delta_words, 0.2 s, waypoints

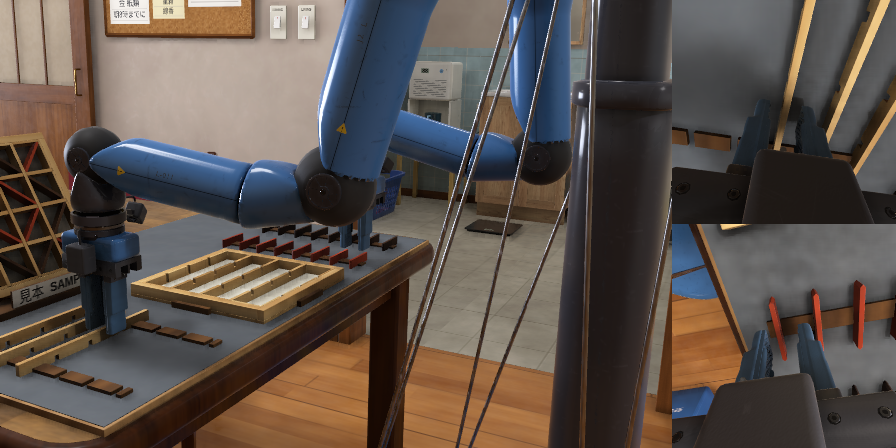R 40 346 1335, 0 100 0, -88 0 48, 26. L -305 365 963, 0 100 1, -88 0 47, 26. Base. Camera 1120, 0 23 97, 100 -1 0

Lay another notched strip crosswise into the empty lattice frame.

R right 0 L left 2 down 6 near 3 tipaway 0 B500500500
